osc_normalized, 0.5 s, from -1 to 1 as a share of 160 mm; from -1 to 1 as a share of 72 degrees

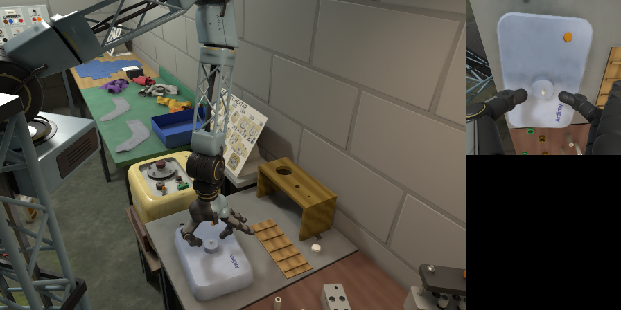R 289 -404 93, 2 -2 -100, 58 -82 3, 55, tips 0 -41 163, 30 125 157, 0 38 166, -30 125 157. Camera -455 -644 878, 83 19 -52, 23 -97 0

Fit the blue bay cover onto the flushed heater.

[-0.001, 0.004, -0.164, -0.001, 0.003, -0.002, 0.28, 0.000, 0.000, 0.000, 0.000, 0.000, 0.000, 0.000, 0.000, 0.000, 0.000, 0.000, 0.000]
